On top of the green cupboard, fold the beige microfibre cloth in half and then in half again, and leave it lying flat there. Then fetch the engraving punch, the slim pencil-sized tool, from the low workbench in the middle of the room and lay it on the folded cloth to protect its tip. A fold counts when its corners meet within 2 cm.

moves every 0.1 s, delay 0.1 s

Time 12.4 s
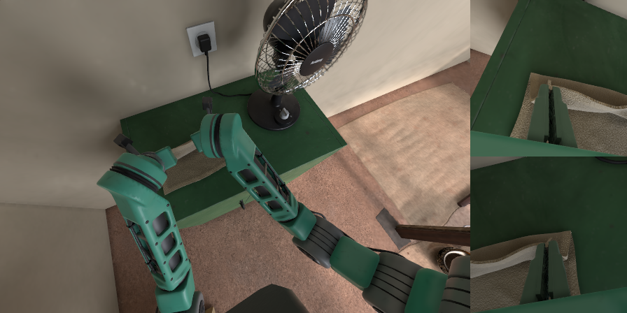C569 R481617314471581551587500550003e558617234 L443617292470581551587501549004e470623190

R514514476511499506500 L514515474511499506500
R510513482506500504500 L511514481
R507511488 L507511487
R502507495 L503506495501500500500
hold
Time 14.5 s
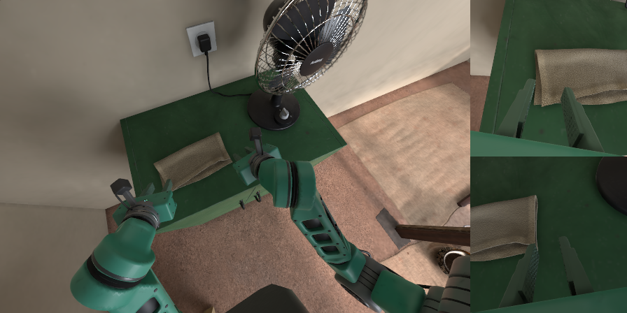C569 R508616297467576556584497554032e586622210 L448614273486573567598502518040e474629161

R524501502497497496500 L496497505498519501500
R525501502498498496500 L497498504498519500500
R526502502497498496500 L497498504498519500500
R524502502497498496500e501494492 L497499504498519501500
R525502502497497496500 L497499504498519501500
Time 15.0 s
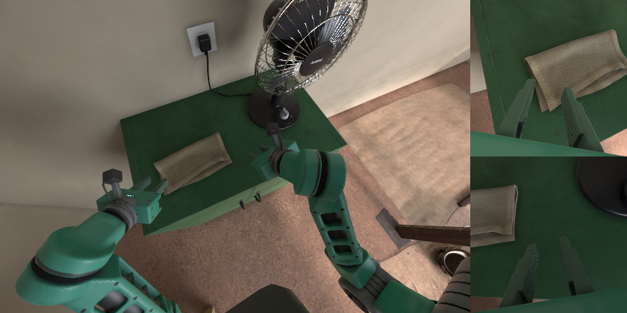C569 R520616298470581550581494558032e587621206 L447613275508576565599503485040e471628169

R525502502498497496500 L497499503498519500500
R525503502497498495500 L497501502498519500500
R525502502497498496500 L496500502498519501500
R525503502497498496500 L495500503498519501500
R525503501498498496500 L496500502498519501500
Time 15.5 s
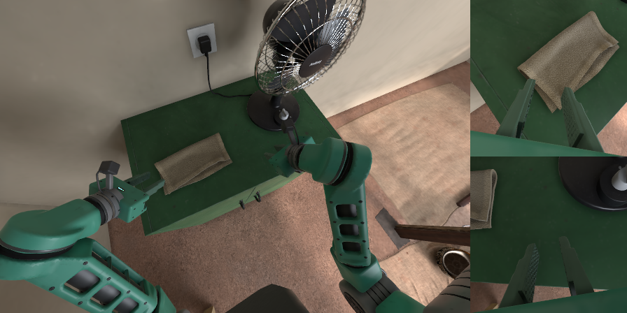C569 R533618299473585545578492562032e586619202 L445614277527578557588503453040e465625178

R525504501498498496500 L496500502498519500500
R525504502497498496500 L496501502498519500500
R525504502497498495500 L495501502498519501500
R524503502497498496500e494499501 L495501502498518501500e493491509
R523504501497498496500 L496501501498517501500
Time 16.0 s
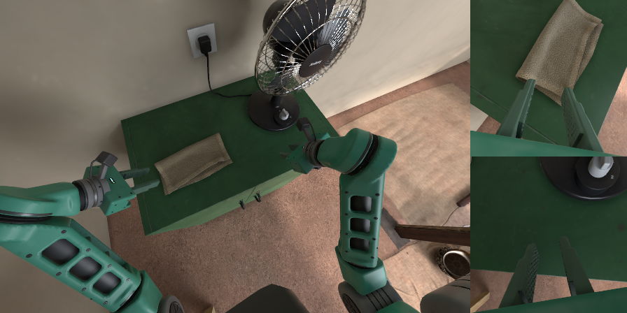C569 R546620300477589540575489566032e584618200 L443614278544580542568501427040e458619187

R521504502498498497500 L496502501498516500500
R516503501498498497500 L497501500499513500500
R512502501 L498502499499509500500
R506501501 L499500500
R502501500500500499500
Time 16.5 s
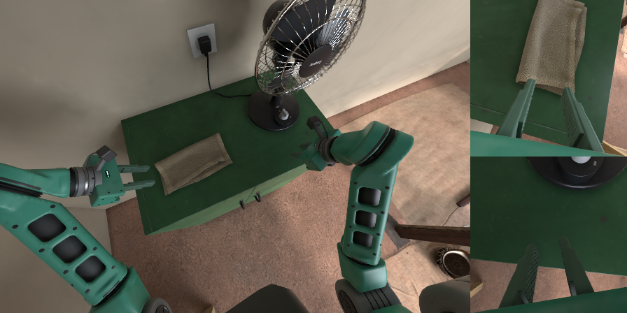C569 R555622300480591536572488569032e581617200 L441615278552581528548499412040e455605190

hold
hold
hold
L501504501
L504512501
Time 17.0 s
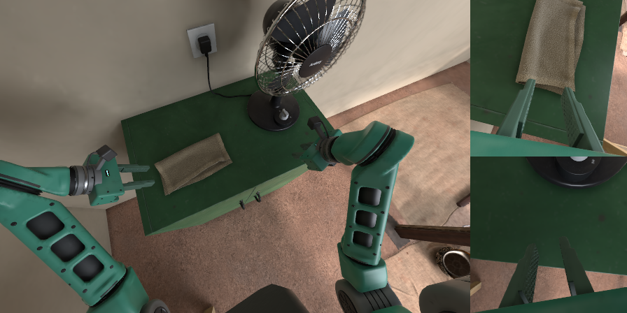C569 R556622300481591536572488569032e581617200 L441615278552581527547499412040e455604190

L508520502501500500500
L511524503
L510523503
L508519503
L505514502
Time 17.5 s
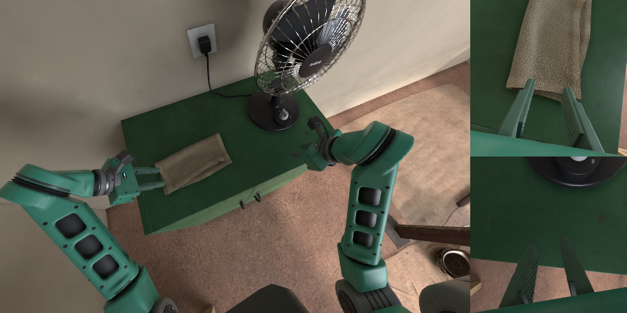C569 R556622300481591536572488569032e581617200 L445625279552581528547500412040e457611188

L504508502
L502504501
L502503501
L502504501
L502504501
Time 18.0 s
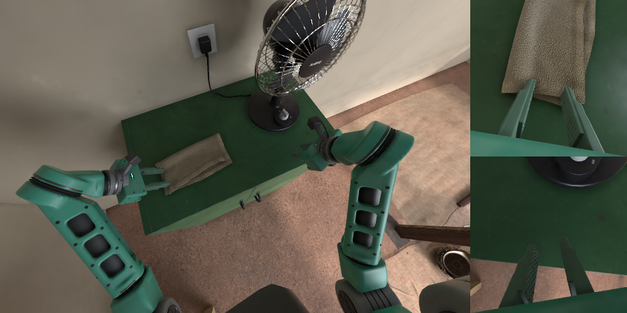C569 R556622300481591536572488569032e581617200 L447629280552581528547500412040e459613188

L502503501
hold
L501503500
hold
hold
hold
L502504500
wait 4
L502504500500500500490
L502505500500500500490
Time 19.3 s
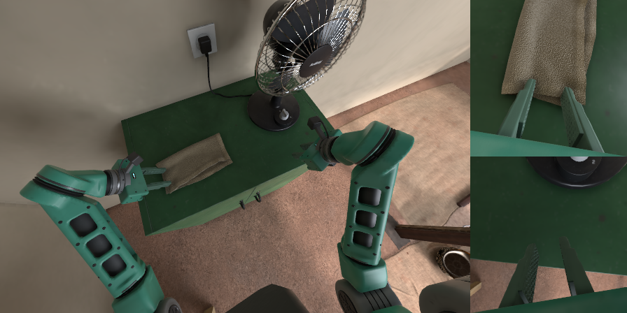C569 R556622300481591536572488569032e581617200 L447629281552581528547501412039e459614187

L502505500499500500490
hold
hold
L501504499499500500490
L501503499500500500490
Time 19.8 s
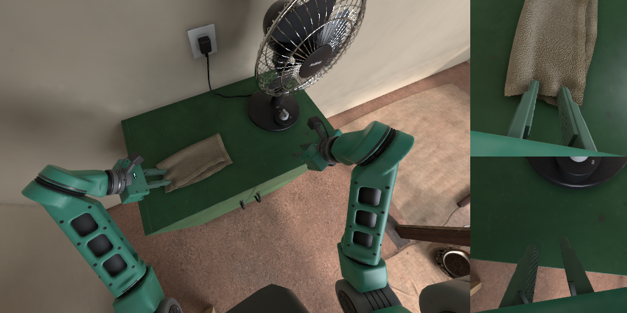C569 R556622300481591536572488569032e581617200 L448629281552581528547501412029e459614187

L501502499500500500490
L501502500500500500490
L500502500499500500492
L500501500
L500500500500500500500
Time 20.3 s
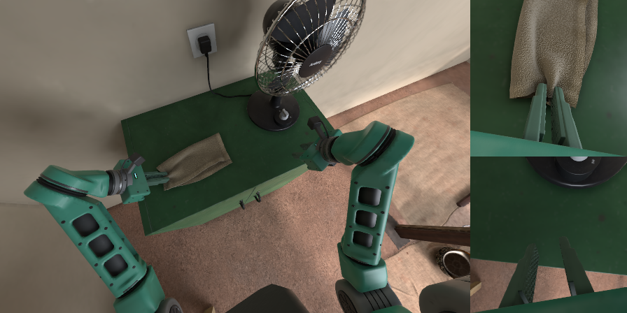C569 R556622300481591536572488569032e581617200 L448630281552581528547501412009e459614187

hold
L501502500500500500497
hold
L501503501
L502503501
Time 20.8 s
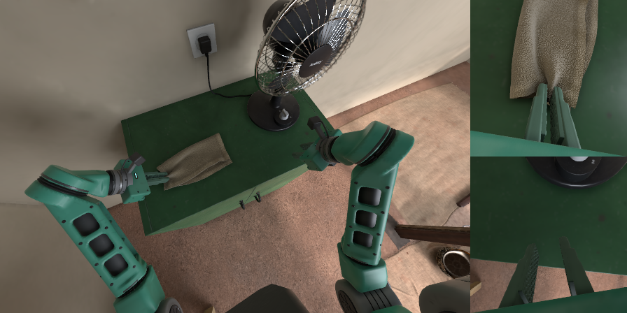C569 R556622300481591536572488569032e581617200 L448630281552581528547500412008e459614187

hold
hold
L501503500
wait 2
L504498501499500502500
L506492503497500506500
L510486505494500510500
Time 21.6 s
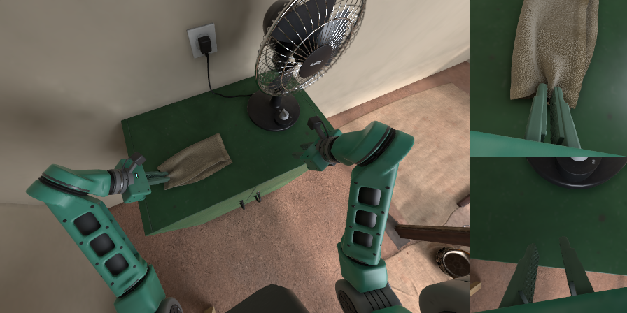C569 R556622300481591536572488569032e581617200 L448630281551582528547500412008e460614187

L511482507492500513500
L514481508492499515500
L516481509491499517500
L518483510491499518500
L519485511491499517500
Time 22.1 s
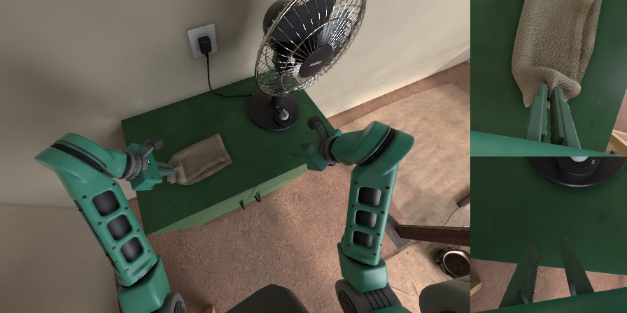C569 R556622300481591536572488569032e581617200 L455622285530594517548500412008e463605194

L521489512490499517500
L521491512490499517500
L522494512491500517500
L522498512491499517500
L523503513491499517500
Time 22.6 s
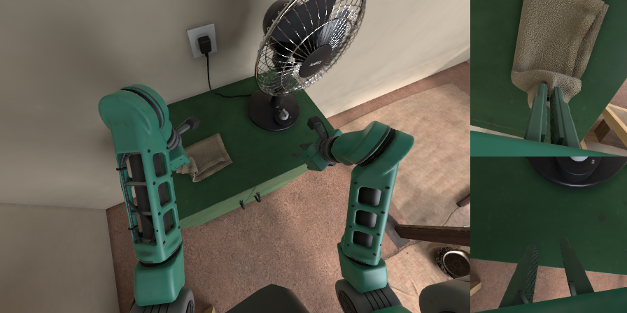C569 R556622300481591536572488568032e581617200 L465616290501600501549500413008e471590203

L523506513491499517500
L522510512491499515500
L519512510493500513500
L516512509495500508500
L512511506498500504500
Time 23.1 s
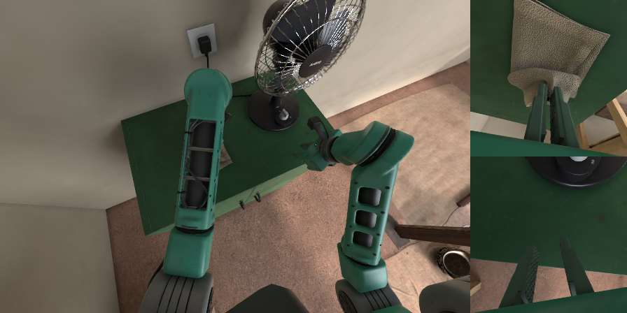C569 R556622300481591536572487568032e581617200 L476620296474595485550500414008e481580214

L506506504
L502503501
hold
hold
hold
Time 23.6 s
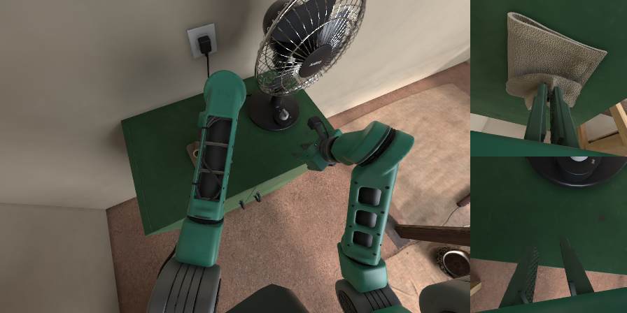C569 R556622300481591536572488569032e581617200 L480623298470594483550501414008e483580217

hold
hold
L500500500500500500520
hold
hold
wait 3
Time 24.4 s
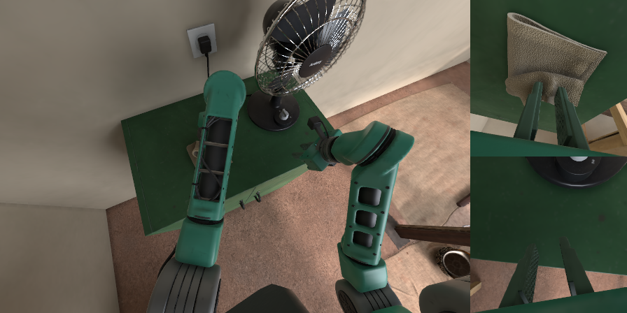C569 R556622300481591536572488569032e581617200 L480623298470594483550501414024e483581217

L500498500
L502489501
L502479503
L492474506502497498500
Re500501500 L478479507504494496500e488485501
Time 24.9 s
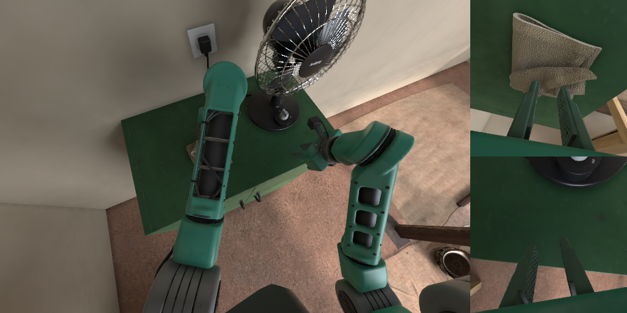C569 R556622300481591536572488569032e581617200 L480617299470594483550501414028e483577218

L462493505506491495500e480501498
L452506502507490495500
L449515496507490495500e475523486
Re500499501 L449513491508490495500e477521481
L451514485508490495500e479518475
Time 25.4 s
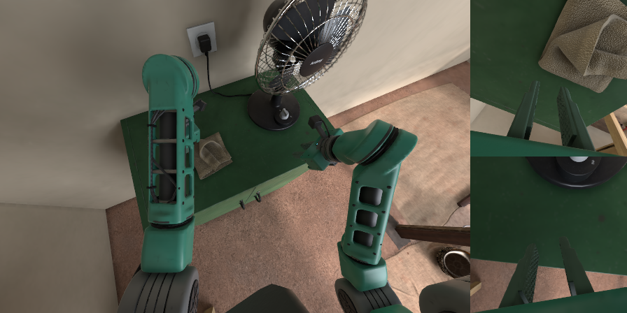C569 R556621300481591536572488569032e581617201 L459616300481598490564505423028e474578216

L452513481509490495500
L454512476509491496500
L457512472509491497500
L460511467508490498500
L463509463508490498500
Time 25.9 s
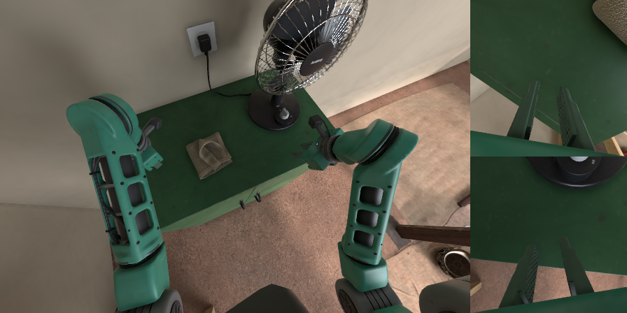C569 R556621300481591536572488569032e581616201 L436622289489599504576511436028e465589202

L467507459508491498500
L471506456509492499500
L476505454509492499500
L480503452508491500500
L484500450508491500500
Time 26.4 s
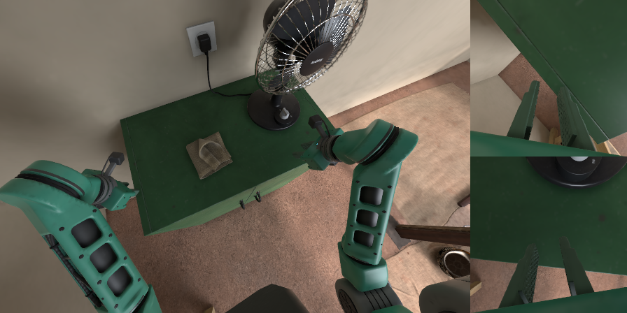C569 R556621300481591536572488569032e581616201 L420625267491598518586517451028e465601181

L488498448508491501500
L494496447508492501500
L498494448508492501500
L502492452508492501500
L505492458506493502500
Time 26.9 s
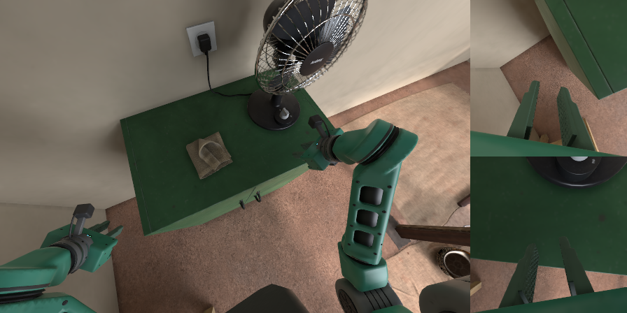C569 R556621300481591536572488569032e581616201 L416623241486594531591525468028e476608159

L506492466505495502500
L505494476503497501500
L503497488
hold
hold
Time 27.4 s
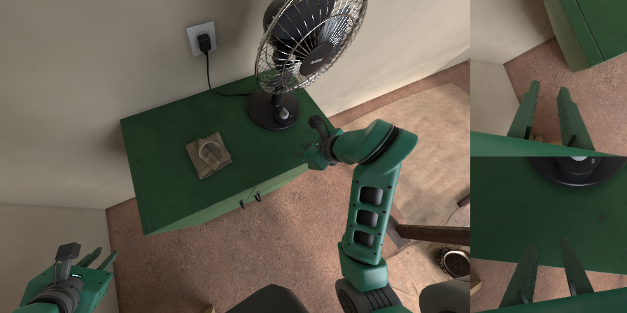C569 R556621300481591536572488569032e581616201 L418620228482591536593528476028e489609148

Le492519507
hold
L504499504499500500512
L510496512498502500500e489503504
L518494521496505499500e480506511
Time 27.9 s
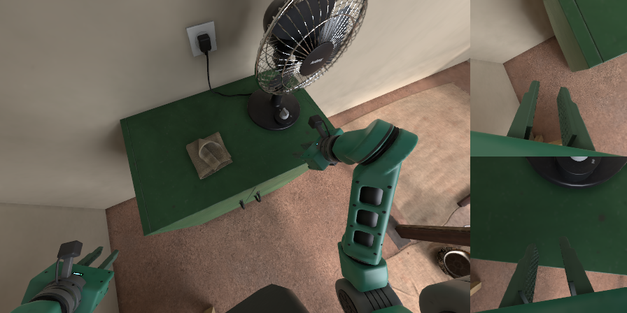C569 R556621300481591536572488569032e581616201 L419619229482592535593528475028e488609148

L524492530495507499500e474504518
L529490536494508498500
L533490539493508498500
L534492539492509498500
L534492540493509498500
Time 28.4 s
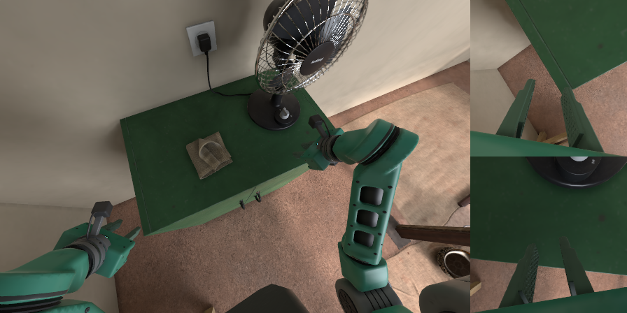C569 R556620300481591536572488569032e581616201 L433615245488595527589523461040e477608156

L534492541493509498500e487486537
Re500500499 L534493540493509498500e490486539
L534495541493509498500
L533496540493509498500
L533498540493509498500
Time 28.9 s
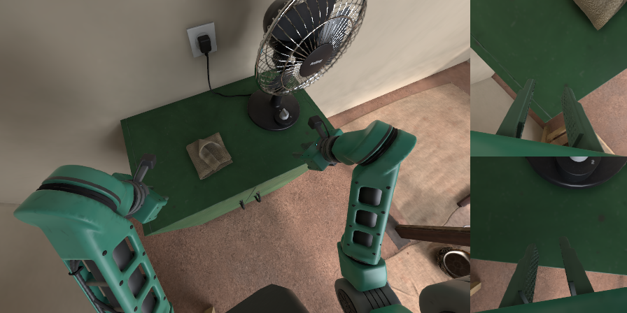C569 R556621300481591536572488568032e581617201 L450613265494599515582514445040e471600174

L533499540493509497500
L533505540493509497500
L531512539494508498500
L526520533495507498500e505497533
L519525524496505499500e504501523
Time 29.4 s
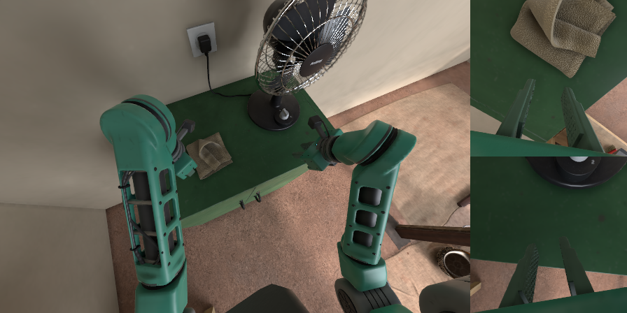C569 R556621300481591536572487568032e581617201 L467615285499600503573503432040e472591195

L511526514498503499500e502504511
L504525506e501507502
L500517501e500506497
Le500504497
hold
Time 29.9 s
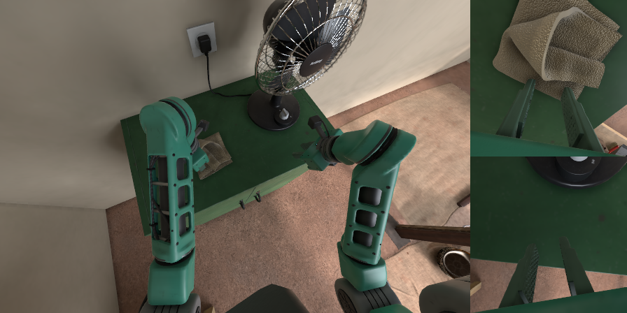C569 R556621300481591536572488569032e581617201 L472626290500600500571500429040e473592201

hold
hold
hold
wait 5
L501501502
L503501504
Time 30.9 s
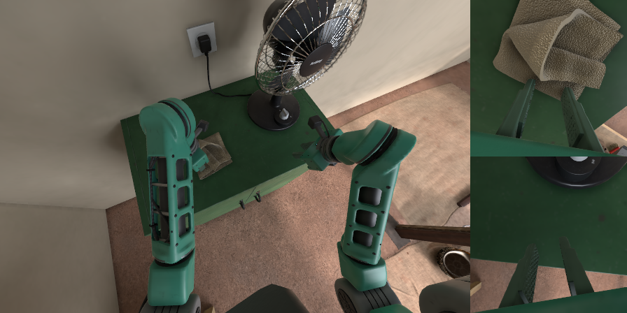C569 R556621300481591536572488569032e581617201 L471626290500600500571500429040e473592200

L506502506
L509502508
L511501510
L512500513
L514500515
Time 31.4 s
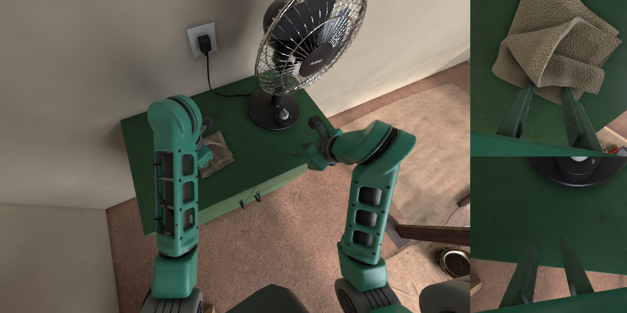C569 R556621300481591536572488569032e581617201 L475626293500600500571500429040e474592203

L515500515
L516499516501500499500
L517499516502500498500
L518499517503500497500
L518500518504500496500
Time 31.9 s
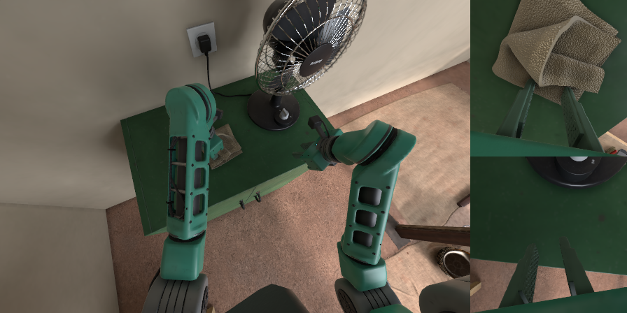C569 R556621300481591536572488569032e581617201 L482626301501600501571500429040e477591210

L517500518505500495500
L517499517506500495500
L517497517506500495500
L516496516505500495500
L514491515505500495500
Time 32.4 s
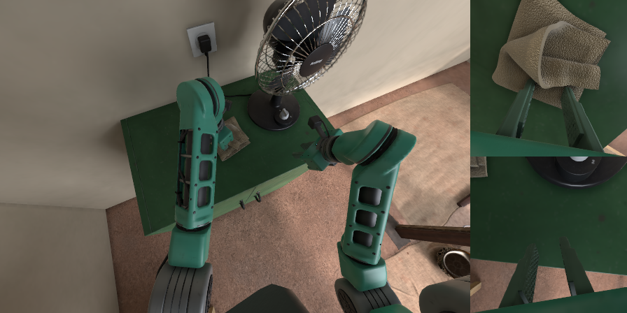C569 R556621300481591536572488569032e581617201 L491626310509599509571500429040e478593215

L511486512505500496500
L507480507503500497500
L502476502502499499500
Re500501500 L495478497502496501500e500492495
L488485490504492504500
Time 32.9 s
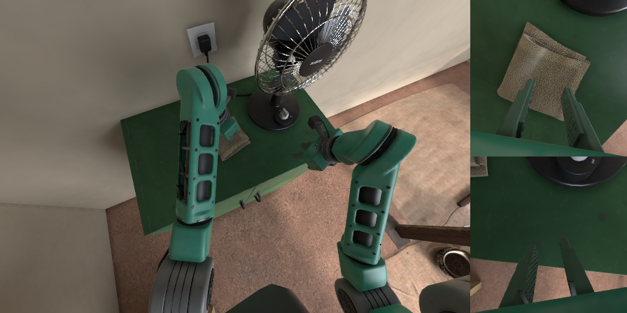C569 R556621300481591536572488569032e581617201 L496618315514598515571500430040e479591217

L478491478505488505500
L469493467505487505500
L464496461504489504500
L462498459504491504500
L462501459503492504500
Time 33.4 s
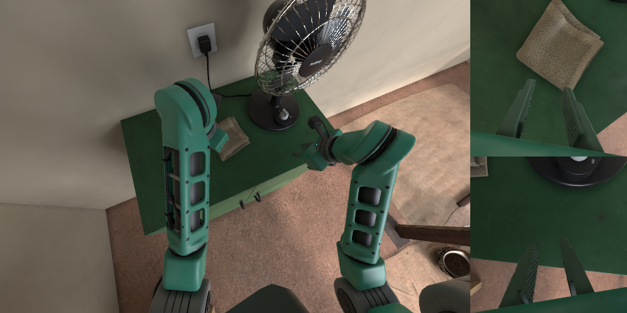C569 R556622300481591536572488569032e581618201 L484613303504597525582511444040e477597204

L462502458503492504500
L463504458502493503500
L464504458502494502500
L463505458502495502500
L463505459501495503500
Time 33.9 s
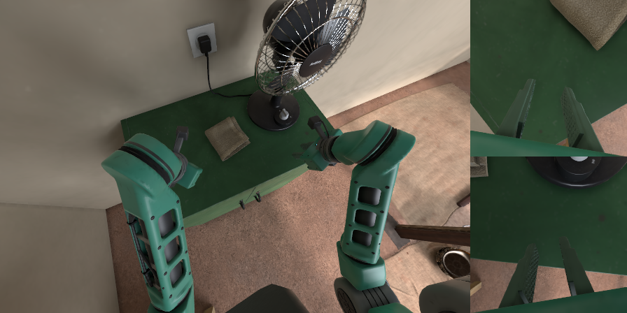C569 R556622300481591536572488569032e581618201 L466614282496595531588518456040e473605184

L463506458501495503500
L464506459501495502500
L463507458501495502500
L464506458501496502500
L464507457501496502500
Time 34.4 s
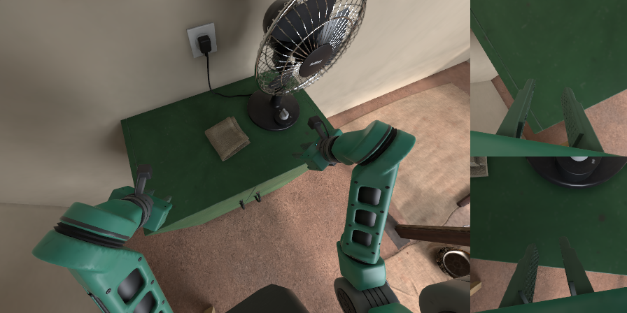C569 R556622300481591536572488569032e581618201 L447616262490594534591523464040e473611165

L464507458501496502500
L464507459501496502500
L464507459501496502500
L466507461501496502500e517507488
Re500499499 L470507465501496502500e516508494
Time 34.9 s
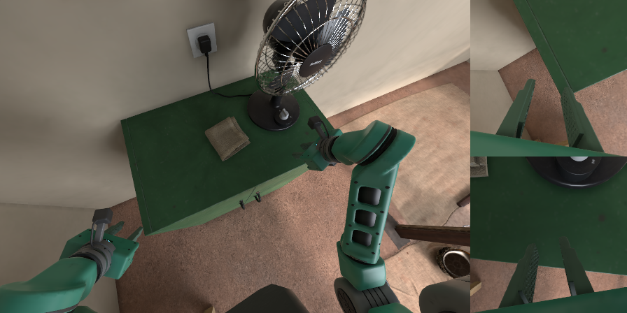C569 R556622300481591536572488569032e581618201 L429619241484592535592527471040e481613152

L477505474e511507499
Re500497499 L483503480500498501500e507507502
L491502489
hold
L499500500500500500500
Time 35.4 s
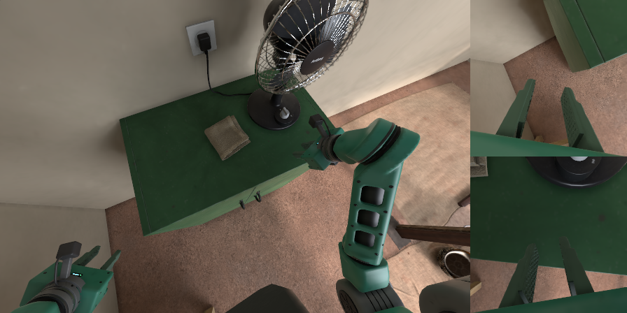C569 R556620300481591536572488569032e581615201 L418619228481591536593529476040e486615151

hold
L500501500
hold
B498498497
B490494488
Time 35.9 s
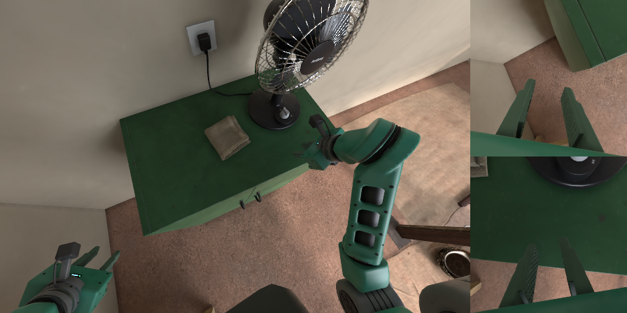C569 R556620300481591536572488569032e581616201 L418620228481591536593529476040e486615151

B479487474
B468481461
B459475450
B451471440
B446469434
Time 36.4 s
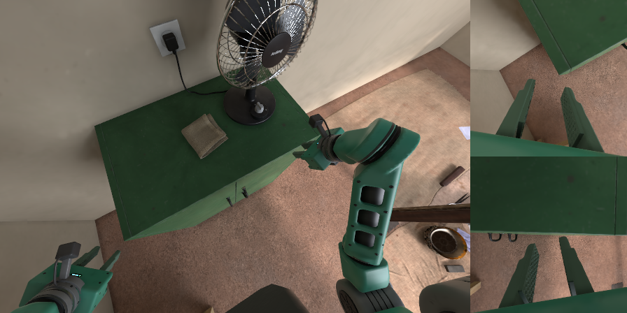C569 R555620300481591536572488569032e581616200 L418620228481591536593529476040e486615150

B444468433
B444468433
B446470435
B451472440
B460476450
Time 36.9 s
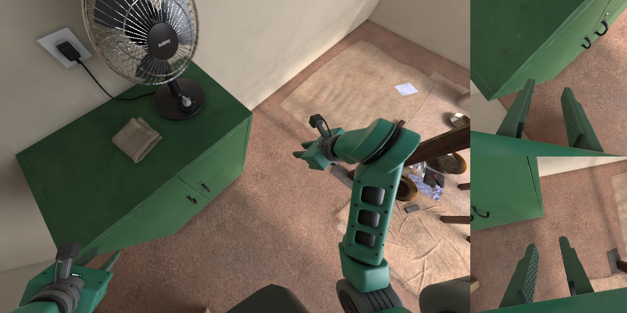C569 R556620300481591536572488569032e581616200 L418620228481591536593529476040e486615150

B469481461
B479488474
B490494487
B496495492
B493487485
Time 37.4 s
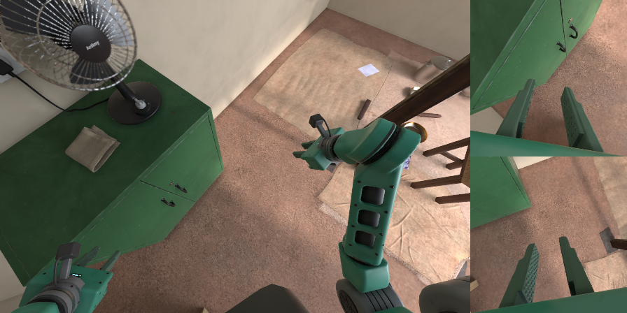C569 R556620300481591536572488569032e581615201 L418620228481591536593529476040e485615151

B486475471
B479464457
B472455446
B468449438
B466445433
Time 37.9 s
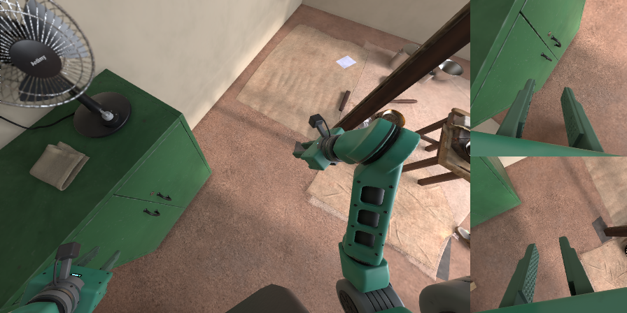C569 R556620300481591536572488569032e581616200 L418620228481591536593529476040e486615150

B465444431
B466447434
B469451439
B472456445
B478465456
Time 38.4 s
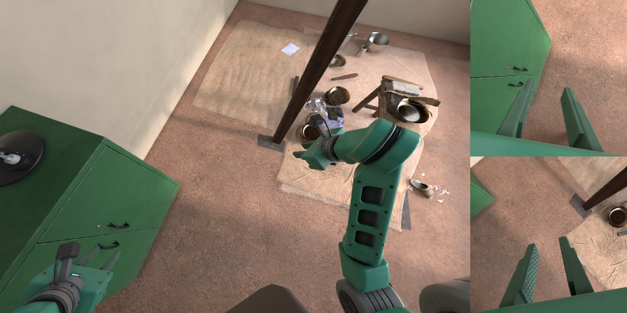C569 R556620300481591536572488569032e581616201 L418620228481591536593529476040e486615151

B485474468
B492485482
B498493492
B500490489
B499478476
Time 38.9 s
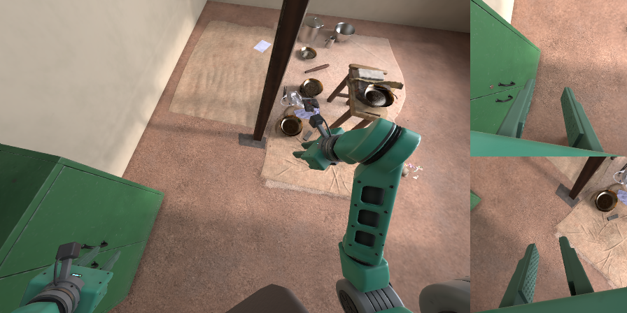C569 R556620300481591536572488569032e581616201 L418620228481591536593529476040e485615151

B497463461
B496451448
B495442438
B494438433
B493435430
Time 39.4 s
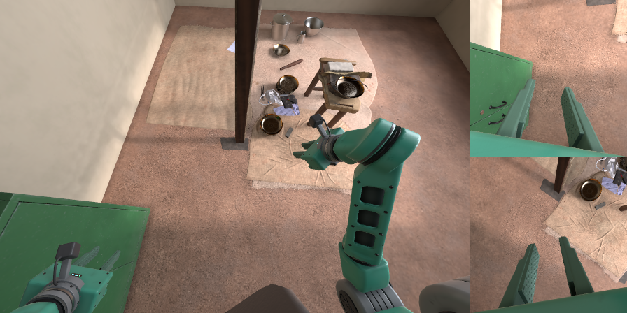C569 R556620300481591536572488569032e581616200 L418620228481591536593529476040e486615150

B494436432
B494440436
B495447443
B496456452
B498468465
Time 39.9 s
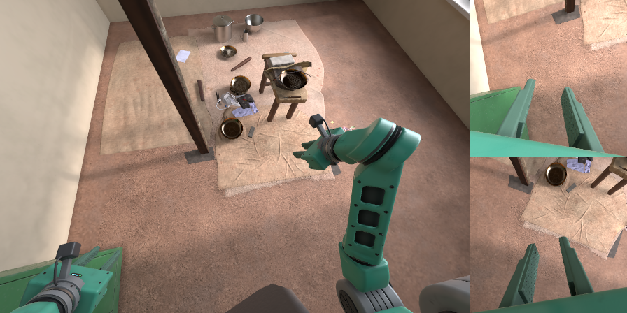C569 R556620300481591536572488569032e581616200 L418620228481591536593529476040e485615150

B499480478
B500492491
B503492491
B508483480
B514469465
